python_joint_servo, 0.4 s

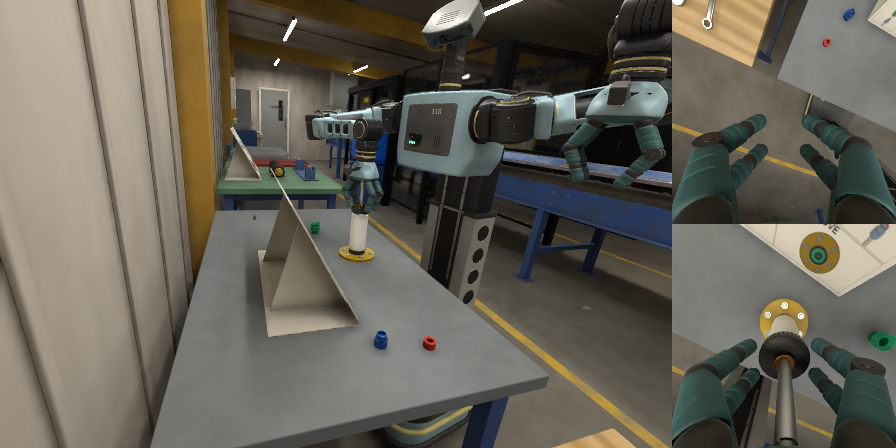R joints 80 29 -90 127 -100 91 -12, 305 -38 170, 0 0 -100, 35 -94 0, 55, tips 18 -36 131, 19 36 131, -19 36 131, -19 -36 131. L joints 73 130 -55 122 -69 102 -81, 219 499 350, 0 0 -100, 20 -98 0, 36, tips 19 26 131, 19 -26 131, -19 -26 131, -19 26 131. Torso joints 707. Base. Camera 817 717 401, -47 -83 -31, -88 47 6
right.servo_j([1.389, 0.508, -1.576, 2.221, -1.753, 1.592, -0.214])
right.gripper.move(0.055)
right.move_thumb(0.018, -0.036, 0.131)
right.move_index(0.019, 0.036, 0.131)
right.move_middle(-0.019, 0.036, 0.131)
right.move_ring(-0.019, -0.036, 0.131)
left.servo_j([1.274, 2.269, -0.956, 2.136, -1.199, 1.779, -1.408])
left.gripper.move(0.036)
left.move_thumb(0.019, 0.026, 0.131)
left.move_index(0.019, -0.026, 0.131)
left.move_middle(-0.019, -0.026, 0.131)
left.move_ring(-0.019, 0.026, 0.131)
torso.move(0.707)
base.move(0.000, 0.000, 0.000)

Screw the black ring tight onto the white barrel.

right.servo_j([1.386, 0.511, -1.579, 2.222, -1.755, 1.591, -0.207])
right.gripper.move(0.027)
right.move_thumb(0.018, -0.019, 0.131)
right.move_index(0.019, 0.020, 0.131)
right.move_middle(-0.019, 0.020, 0.131)
right.move_ring(-0.019, -0.020, 0.131)
left.move_middle(-0.019, -0.027, 0.130)
left.move_ring(-0.019, 0.025, 0.131)
